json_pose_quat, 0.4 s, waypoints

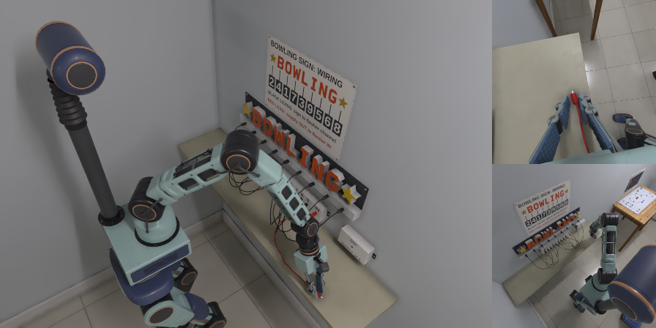R 414 -408 25, 4 -35 -93, -99 -12 0, 22. Base. Camera -145 -784 1205, 41 60 -68, 83 -56 1
{"arm": {"position": [0.414, -0.408, 0.025], "rotation": [0.121, 0.735, -0.654, 0.135], "gripper": 0.022}, "base": [0.000, 0.000, 0.000]}

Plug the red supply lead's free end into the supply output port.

{"arm": {"position": [0.413, -0.410, 0.023], "gripper": 0.012}}
